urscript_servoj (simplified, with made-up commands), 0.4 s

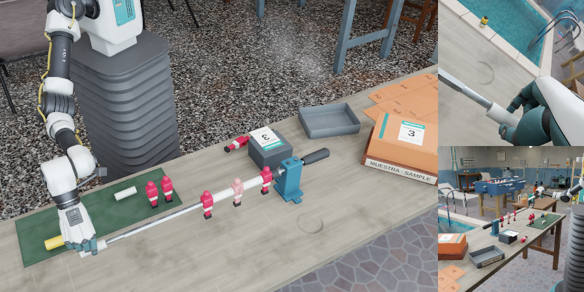R joints 32 39 62 30 -62 5, 540 -587 119, 0 1 -100, 92 -38 -1, 9, tips 16 30 124, 16 64 125, 7 45 62, -10 43 56, -22 42 51. Torso joints 387. Base. Camera 1233 -856 1060, -49 56 -67, 77 64 -2
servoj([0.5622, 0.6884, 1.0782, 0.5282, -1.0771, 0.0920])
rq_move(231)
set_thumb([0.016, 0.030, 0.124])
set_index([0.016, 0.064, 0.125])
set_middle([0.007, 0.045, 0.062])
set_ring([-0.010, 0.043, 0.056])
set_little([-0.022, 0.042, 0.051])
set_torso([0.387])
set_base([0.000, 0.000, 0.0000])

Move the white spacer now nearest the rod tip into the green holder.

servoj([0.2573, 0.8416, 1.3645, 0.6525, -1.0468, 0.2721])
rq_move(255)
set_thumb([0.016, 0.043, 0.121])
set_index([0.017, 0.050, 0.121])
set_little([-0.021, 0.041, 0.051])
set_base([0.000, 0.000, 0.0003])
